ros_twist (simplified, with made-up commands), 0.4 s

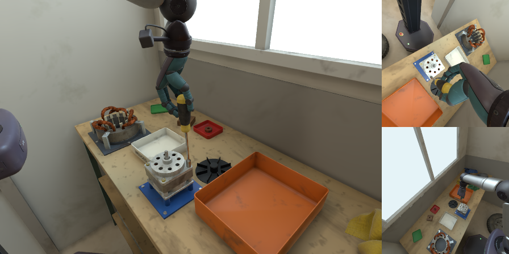R 506 -246 1118, 21 -42 -88, -28 84 -46, 29, tips 15 25 124, 24 69 125, 6 71 125, -10 41 58, -21 40 53. Base. Camera 221 -652 1360, 51 69 -51, 78 -62 -5

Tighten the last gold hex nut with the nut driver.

twist: {linear: {x: 0.006, y: 0.000, z: -0.002}, angular: {x: 0.00, y: -0.01, z: -2.11}}
gripper: {position: 0.014}
thumb: {thumb_x: 0.000, thumb_y: 0.000, thumb_z: 0.000}
index: {index_x: 0.000, index_y: 0.000, index_z: 0.000}
middle: {middle_x: 0.000, middle_y: 0.000, middle_z: 0.000}
ring: {ring_x: 0.000, ring_y: 0.002, ring_z: -0.003}
little: {little_x: 0.000, little_y: 0.001, little_z: -0.003}
cmd_vel: {linear: {x: 0.000, y: 0.000}, angular: {z: 0.000}}
